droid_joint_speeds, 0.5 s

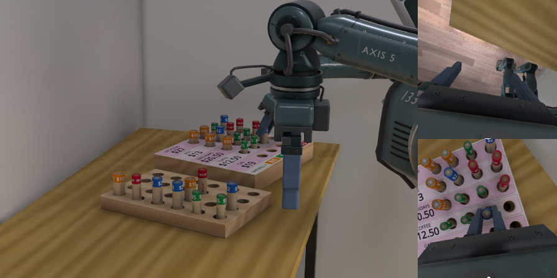R joints 103 95 -101 121 65 -77 -121, 406 -479 79, 41 -25 -88, -51 -86 1, 21. L joints 10 117 11 104 121 -102 18, 328 432 264, 0 0 -100, 0 -100 0, 110. Torso joints 260. Base. Camera 328 1312 583, 12 -95 -28, -99 -13 0

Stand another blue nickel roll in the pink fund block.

[-0.02, 0.01, -0.02, 0.00, -0.03, 0.03, 0.02, 0.70, 0.00, 0.00, 0.00, 0.00, 0.00, 0.00, 0.00, 0.00, 0.000, 0.000, 0.000, 0.000]
